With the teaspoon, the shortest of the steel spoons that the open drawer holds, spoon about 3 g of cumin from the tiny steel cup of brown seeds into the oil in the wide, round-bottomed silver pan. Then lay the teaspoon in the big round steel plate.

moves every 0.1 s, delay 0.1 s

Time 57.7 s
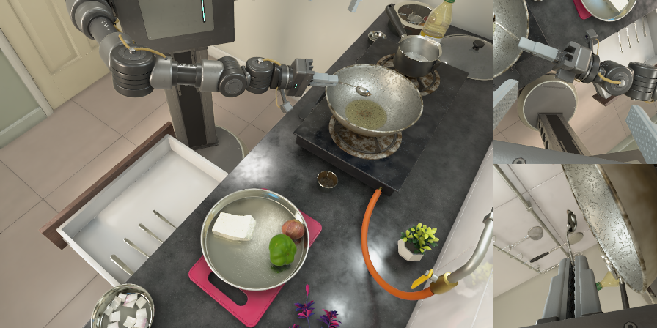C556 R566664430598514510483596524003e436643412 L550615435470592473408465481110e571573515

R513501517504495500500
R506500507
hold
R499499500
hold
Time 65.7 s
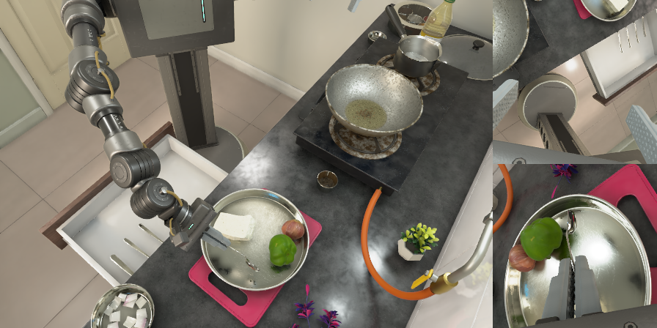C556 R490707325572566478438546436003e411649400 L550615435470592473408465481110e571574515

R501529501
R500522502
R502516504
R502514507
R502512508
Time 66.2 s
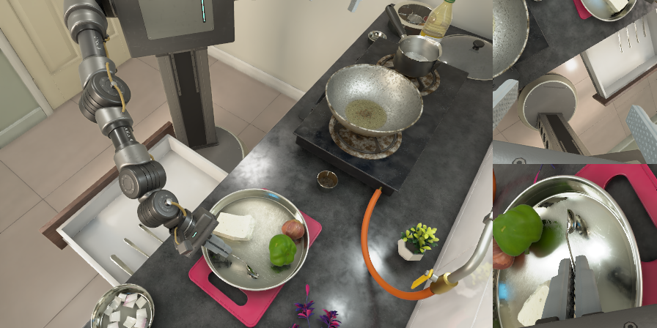C556 R491718326572566477438546436004e414657402 L550615436470592473408465481110e571573515

R501513509
R502513508
R502512508
R502509506
R501506504500500501518
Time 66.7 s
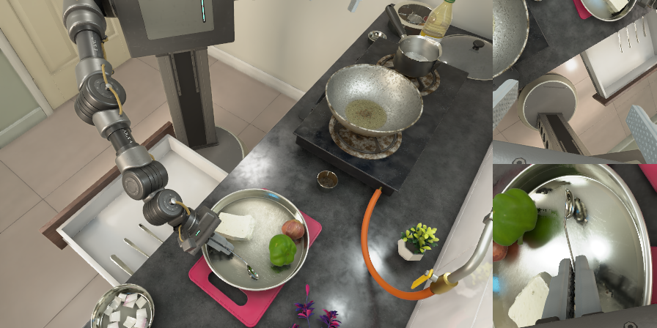C556 R492723330572566477438546436003e411658401 L550615435470592473408465481110e571574515

hold
R500502501
R500500500
hold
hold
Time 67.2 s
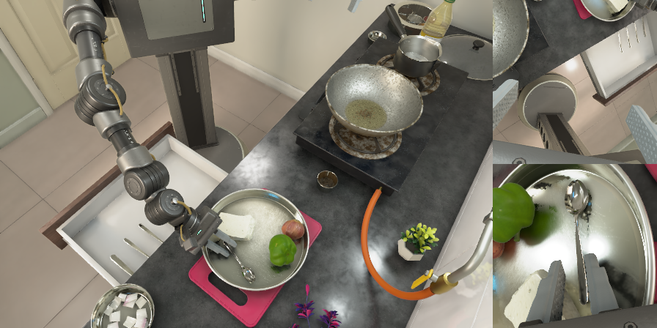C556 R492725330571566477438545436021e411658401 L550615435470592473408465481110e571574515

hold
hold
R500496500
R500491500500500500540
R499482500500500500540
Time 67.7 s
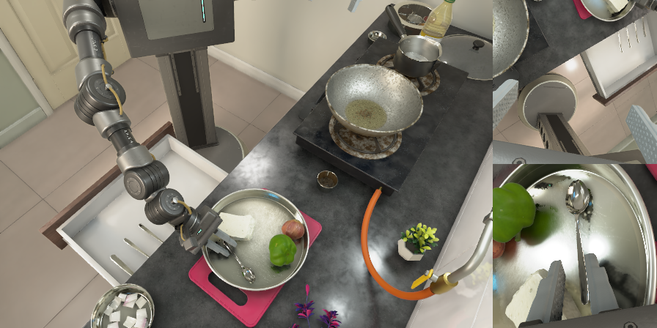C556 R492723330571566477438545436021e410657400 L550615435470592473408465481110e571574515

R497473501500500500540
R493461502500500500540
R487454504
R485451505
R485455505
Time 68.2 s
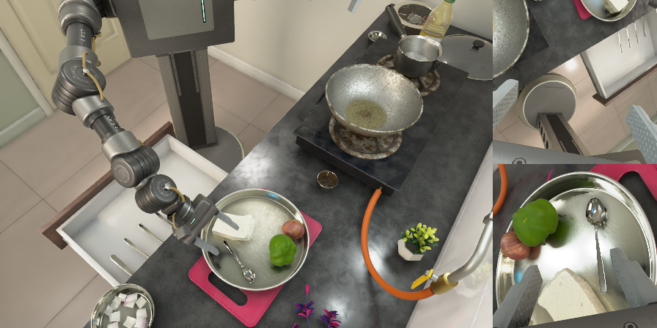C556 R488706331571566477437545437070e400640397 L550615435470592473408465481110e571574515

R489465504
R493478503
R496490501
hold
hold
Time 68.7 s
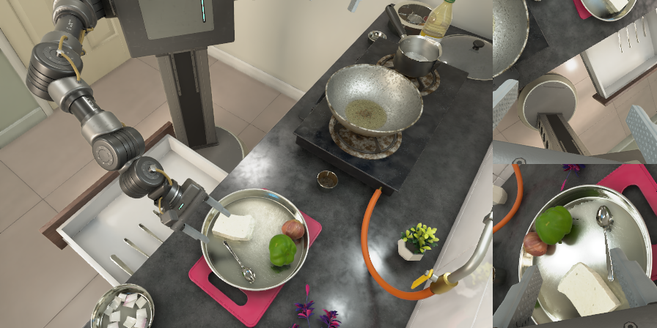C556 R485695332571566477438545436070e395632397 L550615435470592473408465481110e571574515

hold
hold
hold
hold
hold
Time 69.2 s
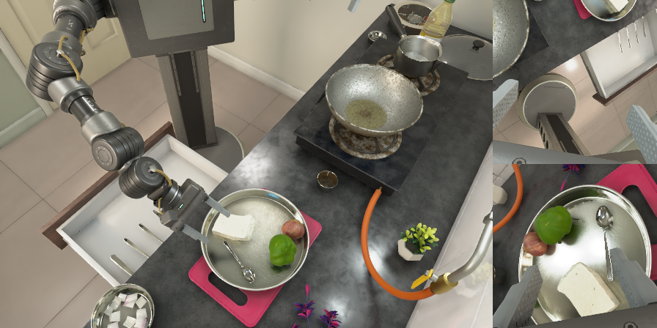C556 R485695332571566477438545436070e395632397 L550615435470592473408465481110e571574515

hold
hold
hold
hold
hold
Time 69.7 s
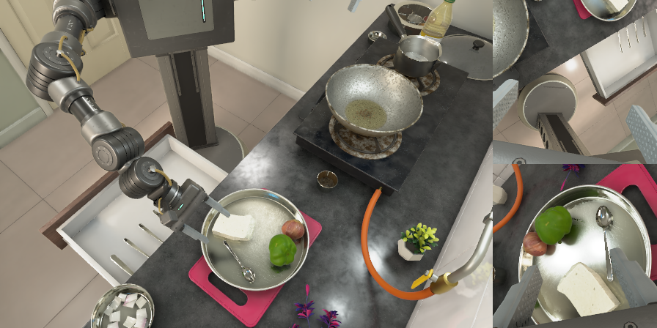C556 R485695332571566477438545436070e395632397 L550615435470592473408465481110e571574515

hold
hold
hold
hold
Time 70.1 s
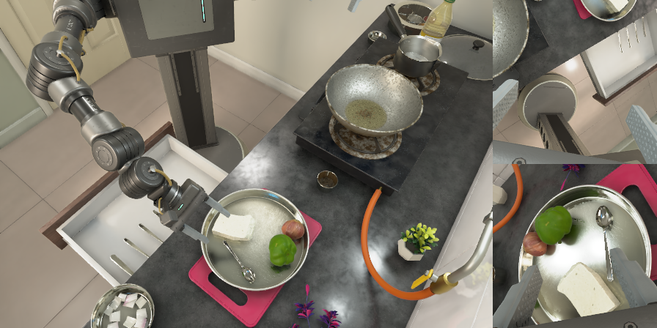C556 R485695332571566477438545436070e395632397 L550615435470592473408465481110e571574515

R500499500
done
